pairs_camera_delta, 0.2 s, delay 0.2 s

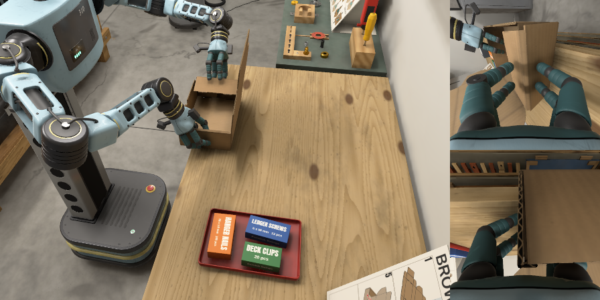R -67 -27 1126, 53 60 59, 14 -75 64, 3, tips 18 -11 129, 19 9 128, -19 8 129, -19 -11 130. L -30 -245 1253, -7 99 -15, 19 16 97, 34, tips 19 25 131, 19 -25 131, -19 -25 131, -19 26 131. Base. Camera 1675, -2 -69 -73

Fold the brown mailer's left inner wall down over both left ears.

R: position x=+0 y=+1 z=+1 rotation rx=+0.1 ry=+0.0 rz=+0.0 grip=-3 thumb thumb_x=+0 thumb_y=+19 thumb_z=-9 index index_x=+0 index_y=-23 index_z=-15 middle middle_x=+0 middle_y=-28 middle_z=-19 ring ring_x=+0 ring_y=+27 ring_z=-15 | L: position x=+3 y=+12 z=-1 rotation rx=+9.9 ry=+0.7 rz=-2.0 grip=-27 thumb thumb_x=+0 thumb_y=-9 thumb_z=-2 index index_x=+0 index_y=+12 index_z=-2 middle middle_x=+0 middle_y=+11 middle_z=-1 ring ring_x=+0 ring_y=-12 ring_z=-2 | base forward=+0 left=+0 turn_left=+0.0
